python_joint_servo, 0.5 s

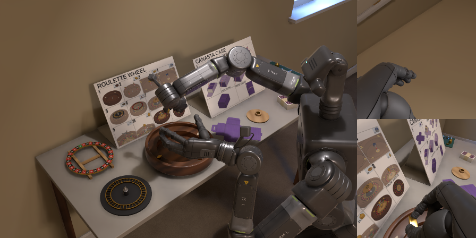R joints 120 4 -124 60 -85 109 -5, 613 -179 967, 39 -26 -88, -54 -84 0, 3, tips 16 33 124, 16 58 125, 6 44 67, -10 41 59, -22 41 53. L joints 50 30 -4 142 22 -81 121, 487 199 1193, 69 -71 14, -72 -70 3, 96, tips 15 12 123, 21 -106 124, 4 -106 125, -13 -107 122, -28 -104 102. Torso joints 204. Base. Camera 326 994 1824, 16 -78 -60, -98 -21 1
right.servo_j([2.097, 0.071, -2.169, 1.041, -1.491, 1.898, -0.092])
right.gripper.move(0.003)
right.move_thumb(0.016, 0.033, 0.124)
right.move_index(0.016, 0.058, 0.125)
right.move_middle(0.006, 0.044, 0.067)
right.move_ring(-0.010, 0.041, 0.059)
right.move_little(-0.022, 0.041, 0.053)
left.servo_j([0.867, 0.519, -0.066, 2.482, 0.377, -1.413, 2.119])
left.gripper.move(0.096)
left.move_thumb(0.015, 0.012, 0.123)
left.move_index(0.021, -0.106, 0.124)
left.move_middle(0.004, -0.106, 0.125)
left.move_ring(-0.013, -0.107, 0.122)
left.move_little(-0.028, -0.104, 0.102)
torso.move(0.204)
base.move(0.000, 0.000, 0.000)

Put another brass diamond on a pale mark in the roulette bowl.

right.servo_j([1.905, 0.023, -2.204, 0.970, -1.540, 1.794, 0.005])
right.gripper.move(0.000)
right.move_thumb(0.017, 0.038, 0.123)
right.move_index(0.017, 0.052, 0.124)
right.move_middle(0.006, 0.044, 0.066)
right.move_little(-0.022, 0.041, 0.054)
left.servo_j([0.867, 0.520, -0.065, 2.483, 0.378, -1.412, 2.119])
